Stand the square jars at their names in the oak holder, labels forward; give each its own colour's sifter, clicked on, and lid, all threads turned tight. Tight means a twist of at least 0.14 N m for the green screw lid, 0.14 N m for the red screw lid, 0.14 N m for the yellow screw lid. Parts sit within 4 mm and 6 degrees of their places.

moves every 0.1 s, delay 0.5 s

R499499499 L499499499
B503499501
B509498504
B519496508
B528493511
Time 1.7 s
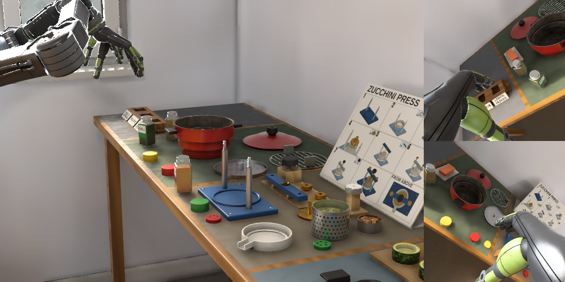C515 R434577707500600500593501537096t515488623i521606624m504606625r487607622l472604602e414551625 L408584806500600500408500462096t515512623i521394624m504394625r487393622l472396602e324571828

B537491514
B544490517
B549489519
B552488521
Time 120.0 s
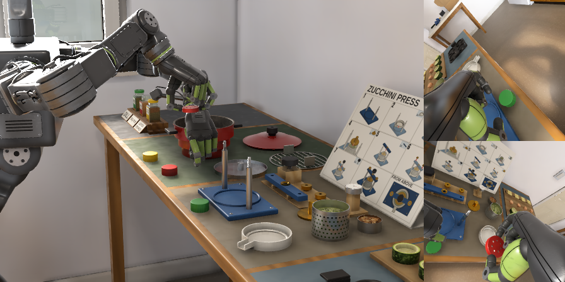C515 R488585617500600500600500494020t516522607i517570607m507544564r490542557l478542552e432557551 L489629650500600500483500599030t516484607i516422607m506457574r490460566l479461560e454575742

hold
hold
hold
L499499502
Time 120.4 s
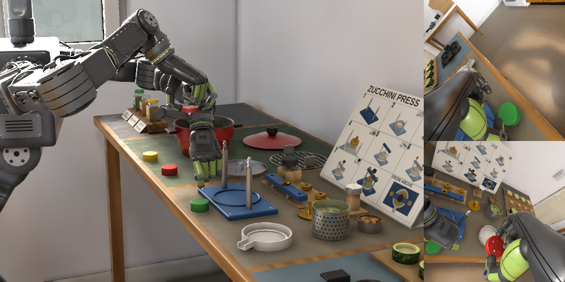C515 R488585617500600500600500494020t516522607i517570607m507544564r490542557l478542552e432557552 L491637640500600500487500599030t516484607i516422607m506457574r490460566l479461560e455581730

L499499503
hold
hold
L498499501
hold
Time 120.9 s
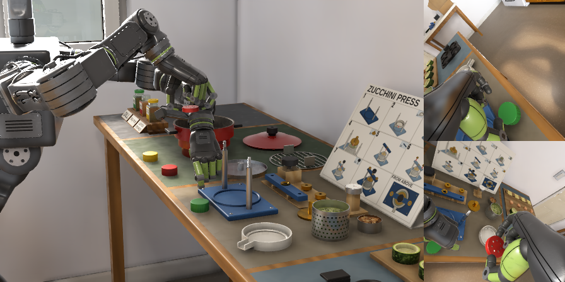C515 R488585617500600500600500494020t516522607i517570607m507544564r490542557l478542552e432557551 L491638640500600500487500599030t516484607i516422607m506457574r490460566l479461560e455581730

Rt500504499i500496500 Lt500500501i500500502m500500501
Lt501503507i500494509m499499510
Lt502512514i502484516m499492530
Lt501521515i506477514m499465546
Lt499524509i505482508m501445540
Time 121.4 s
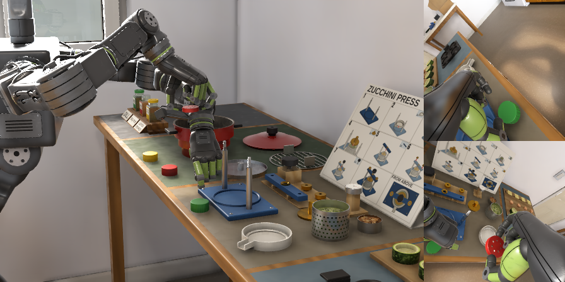C515 R488585617500600500600500494020t516522607i517570607m507544564r490542557l478542552e432557551 L491638641500600500487500599030t516484607i516422607m506457574r490460566l479461560e455581731

Li505489502m501447522
Li503496500m501466505
hold
Lm500495499
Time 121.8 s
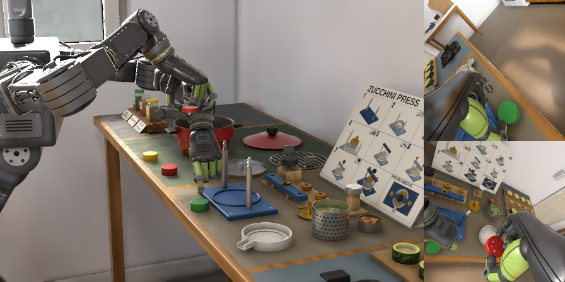C515 R488585617500600500600500494020t516522607i517571608m507544564r490542557l478542552e432557551 L491638641500600500487500599044t517491617i516410621m505455594r490460566l479461560e455581731

hold
L499499501t499485501i501510501m500510499
L499501501t499484501i501514501m500512500
L499504502t500486501i500514501m500512500
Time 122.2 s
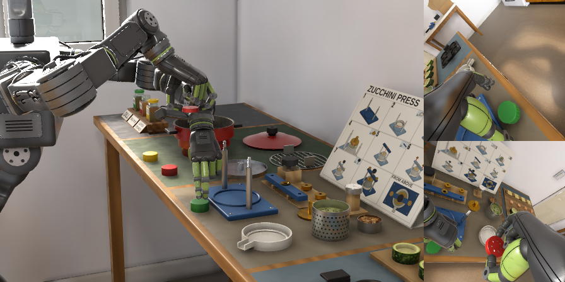C515 R488585617500600500600500494020t516522607i517571608m507544564r490542557l478542552e432557551 L491638641500600500487500599096t516512623i523395624m506396626r490460566l479461560e455581731

L498506503t500496500i500509500m500511500
L498507504500499501500t500497500m500505500
L498508503m500505500
L499511503t500489500i500502500r500499499l500500499
L499516502t500499500i500501500r500499500l500499500
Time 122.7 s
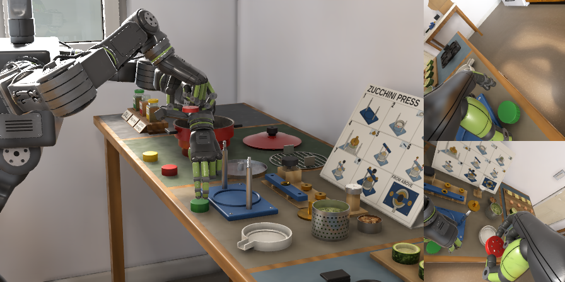C515 R488585617500600500600500494020t516522607i517571608m507544564r490542557l478542552e432557551 L491638641500600500487500599083t515501625i524403626m506402625r490460566l479461560e455581731

L499516501
L499512501l500500501e497513497
L499506501e497511498
hold
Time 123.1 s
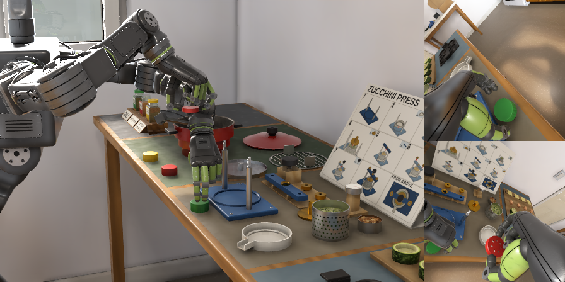C515 R488585617500600500600500494020t516522607i517571608m507544564r490542557l478542552e432557551 L491641642499600500487500599068t515495624i524412626m506411625r490460566l479461560e455583732

hold
hold
Lt500489500i500510500m500511500
L499500501t500488500i500511500m500512500
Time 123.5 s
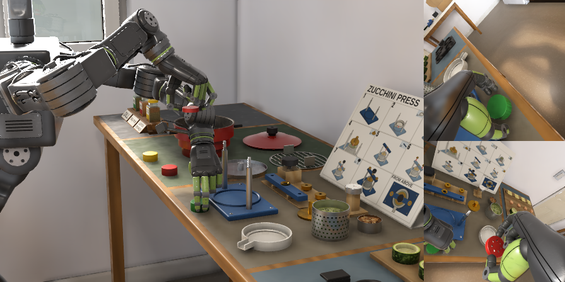C515 R488585617500600500600500494020t516522607i517571608m507544564r490542557l478542552e432557551 L491648642499600500487500599065t515493624i524413626m506413625r490459566l478461560e454588731

Lt500489500i500511500m500512500
Lt500490500m500505500
Lt500498500i500506500m500505500
Lt500501500i500502500m500501500
Lt501496499i499505499m500504499r500500499l501500499
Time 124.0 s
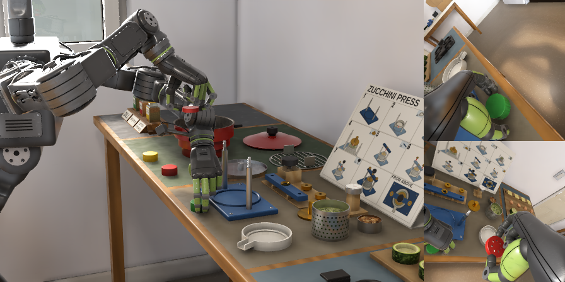C515 R488585617500600500600500494020t516522607i517571608m507544564r490542557l478542552e432557551 L491649642499600500487500599063t515492625i524415626m506414625r490459566l478461560e453589731

L498498500t501486497i499506498m500506498r500500497l501500497
L498496501t502482496i499507498m500507497
L499490501m500507498r500500497
L499482503500499500500t501483497i499510499m500509498r500500497l501499497
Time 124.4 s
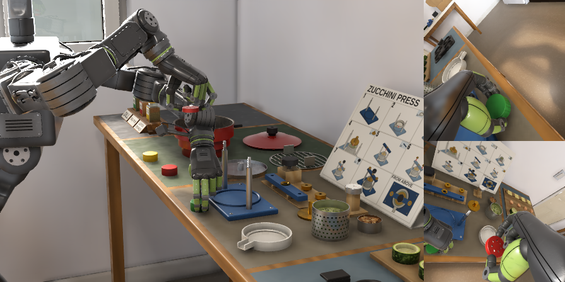C515 R488585617500600500600500494020t516522607i517571608m507544564r490542557l478542552e432557551 L491649642499600500487500599042t515481625i524425626m506425626r490459566l478461560e453589731

L498470510500496500500
L498460519500492500500r500500497
L498454529499488500500r500500497l500500498e500470534
L497452537500485500500
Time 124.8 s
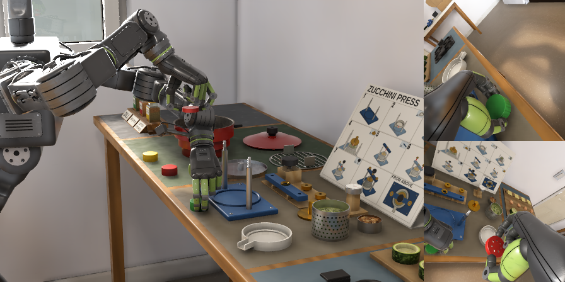C515 R488585617500600500600500494020t516522607i517571608m507544564r490542557l478542552e432557551 L491648642499600500487500599039t515481624i524426625m506427625r490459564l479461558e453589731

L496453542500483500500i499509498r500499497l500500498
L496457544500482500500
L496463549500479500500
L496468553500477501500r499499498l500499499e480476542
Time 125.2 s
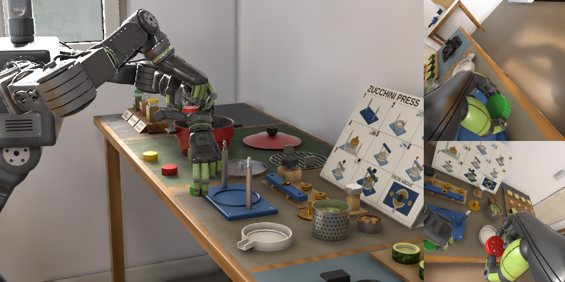C515 R488585617500600500600500494020t516522607i517571608m507544564r490542557l478542552e432557551 L491637646500600500481500598039t515481624i524427626m506428625r490459561l479460555e454583737

L496472556500476501500e476477541
L496474557500476500500e473480539
L496474558500476500500t500482496r500499499l500499499
L496473557500476501500
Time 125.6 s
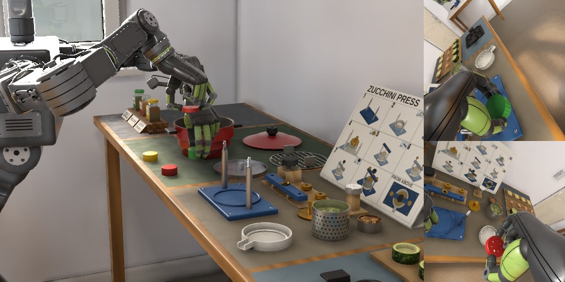C515 R488585617500600500600500494020t516522607i517571608m507544564r490542557l478542552e432557551 L490618663500600499458501591039t515481624i524427626m506428625r490459558l479460553e451569755

L496474557501475501500
L496475557501475501500
L496474557500476500500e468489524
L495474558500476500500e468489521
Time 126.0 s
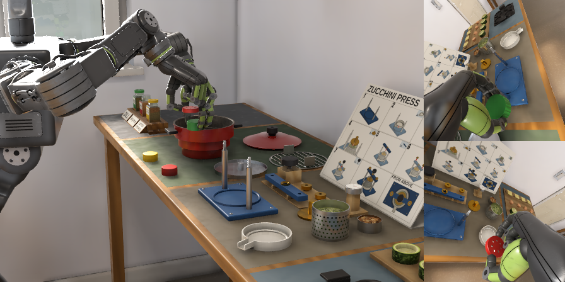C515 R488585617500600500600500494020t516522607i517571608m507544564r490542557l478542552e432557551 L488606686500600499429501570039t515481624i524427626m506428625r490458556l478459552e440560774

L495474558501475501500
L496474557501476501500
L496474557500476500500
L496475556500476500500
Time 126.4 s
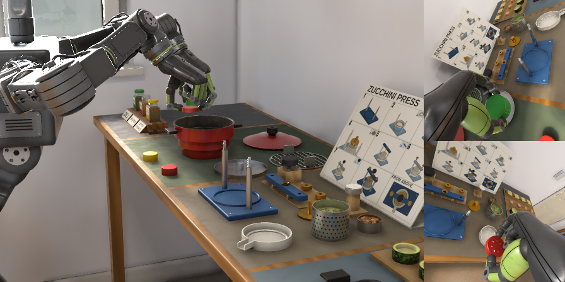C515 R488585617500600500600500494020t516522607i517571608m507544564r490542557l478542552e432557551 L487595710500600499408500540039t515481624i524427626m506428625r490457556l478458551e426555787

L496475555501476501500e482494507
L496477551501478501500e486493504
L497482537501484500500
L498489524501490500500
